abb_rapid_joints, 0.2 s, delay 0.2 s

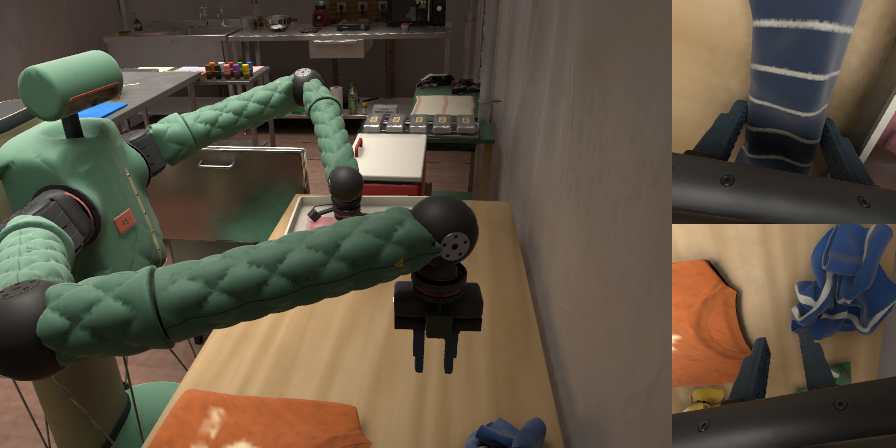R joints 114 58 -105 76 101 -98 -72, 858 -568 222, -1 0 -100, 100 0 -1, 29. L joints 107 34 -111 114 -82 74 -105, 687 58 16, 0 0 -100, 1 100 0, 69. Torso joints 508. Base. Camera 799 -1165 746, -10 88 -46, 99 9 -4
T_ROB_R: MoveAbsJ [114.4,57.6,-105.4,76.1,101.2,-98.1,-72.4], vmax, fine, tool0;
T_ROB_R: g_MoveTo 29.0;
T_ROB_L: MoveAbsJ [106.5,34.5,-110.5,113.6,-82.2,74.2,-104.9], vmax, fine, tool0;
T_ROB_L: g_MoveTo 68.7;
Set_torso [507.6];
Set_base [0.0,0.0,0.0];

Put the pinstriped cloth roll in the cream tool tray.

T_ROB_L: MoveAbsJ [106.5,34.4,-110.5,113.6,-82.2,74.3,-104.9], vmax, fine, tool0;
T_ROB_L: g_MoveTo 61.2;
